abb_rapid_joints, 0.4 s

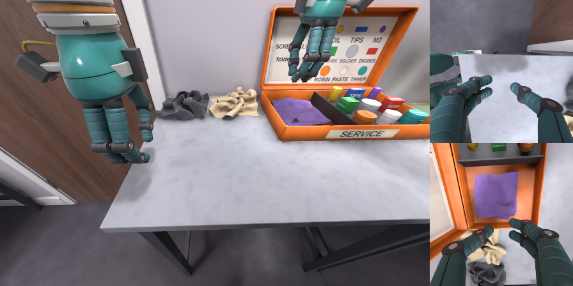R joints 102 50 -99 77 -73 73 41, 550 -192 127, 1 0 -100, -100 -3 -1, 25, tips 0 -22 145, 12 21 146, -12 20 146. L joints 106 52 -109 119 -88 58 83, 365 121 69, 0 0 -100, 100 -1 0, 30, tips 0 24 145, 12 -23 147, -12 -23 147. Torso joints 485. Base. Head 0 42. Camera 192 0 227, 74 0 -67, 0 -100 0
T_ROB_R: MoveAbsJ [101.9,50.4,-98.8,76.6,-72.6,72.7,41.2], vmax, fine, tool0;
T_ROB_R: g_MoveTo 24.9;
T_ROB_R: Set_thumb [0.0,-21.7,145.4];
T_ROB_R: Set_index [11.5,20.5,146.4];
T_ROB_R: Set_middle [-11.5,20.0,146.4];
T_ROB_L: MoveAbsJ [106.4,52.3,-108.6,118.9,-87.7,57.7,83.5], vmax, fine, tool0;
T_ROB_L: g_MoveTo 30.0;
T_ROB_L: Set_thumb [0.0,24.0,145.3];
T_ROB_L: Set_index [11.5,-23.2,146.7];
T_ROB_L: Set_middle [-11.5,-22.9,146.8];
Set_torso [484.6];
Set_base [0.0,0.0,0.0];
Set_head [0.0,42.0];

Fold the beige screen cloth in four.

T_ROB_R: MoveAbsJ [101.8,47.5,-98.5,74.4,-72.6,72.7,42.1], vmax, fine, tool0;
T_ROB_R: g_MoveTo 34.5;
T_ROB_R: Set_thumb [0.0,-26.6,145.3];
T_ROB_R: Set_index [11.5,25.4,146.4];
T_ROB_R: Set_middle [-11.5,24.9,146.4];
T_ROB_L: MoveAbsJ [104.5,49.7,-104.6,107.0,-81.1,58.3,72.9], vmax, fine, tool0;
T_ROB_L: g_MoveTo 33.6;
T_ROB_L: Set_thumb [0.0,26.0,145.3];
T_ROB_L: Set_index [11.5,-25.2,146.7];
T_ROB_L: Set_middle [-11.5,-24.8,146.8];
Set_base [0.0,-0.1,0.0];
Set_head [-0.1,42.1];
